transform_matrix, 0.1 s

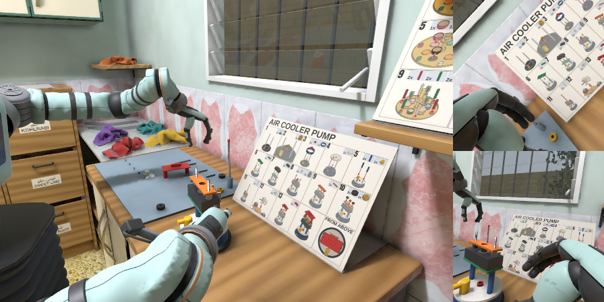R 545 -253 164, -9 75 -66, 81 44 39, 44, tips 12 12 105, 18 68 106, 4 68 105. L 589 124 217, 3 -5 -100, -94 -34 -1, 40, tips 12 -13 105, 17 -65 105, 4 -66 106. Base. Camera 493 -707 464, 20 93 -32, 98 -21 -1
right matrix: -0.575 0.813 -0.092 0.545 0.498 0.437 0.750 -0.253 0.649 0.386 -0.656 0.164; gripper: 0.044; thumb: 0.012 0.012 0.105; index: 0.018 0.068 0.106; middle: 0.004 0.068 0.105
left matrix: 0.343 -0.939 0.031 0.589 -0.938 -0.344 -0.046 0.124 0.054 -0.013 -0.998 0.217; gripper: 0.040; thumb: 0.012 -0.013 0.105; index: 0.017 -0.065 0.105; middle: 0.004 -0.066 0.106
base: 0.000 0.000 0.000

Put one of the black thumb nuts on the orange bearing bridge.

right matrix: -0.503 0.855 -0.125 0.553 0.474 0.394 0.787 -0.241 0.722 0.337 -0.604 0.162; gripper: 0.062; thumb: 0.013 0.002 0.105; index: 0.018 0.077 0.106; middle: 0.004 0.077 0.105
left matrix: 0.244 -0.970 0.021 0.614 -0.969 -0.244 -0.036 0.168 0.040 -0.012 -0.999 0.210; thumb: 0.013 -0.012 0.105; middle: 0.004 -0.066 0.105
base: 0.000 0.000 0.001
